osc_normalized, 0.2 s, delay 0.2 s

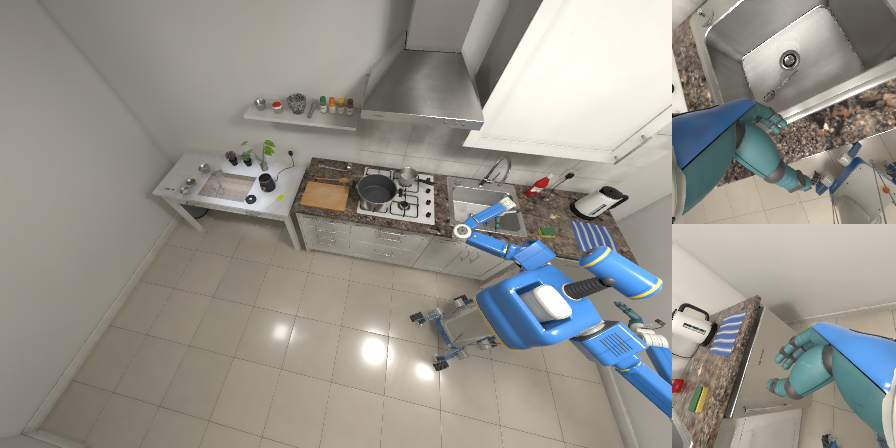R 497 -155 250, 17 94 -28, 81 -29 -50, 26, tips 15 26 125, 24 67 126, 6 68 125. L 183 495 240, -13 -57 -81, -18 -79 58, 83, tips 15 3 124, 24 -96 126, 7 -96 126. Base. Camera -1051 80 1569, 16 51 -85, 95 -32 -2

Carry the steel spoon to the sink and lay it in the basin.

done
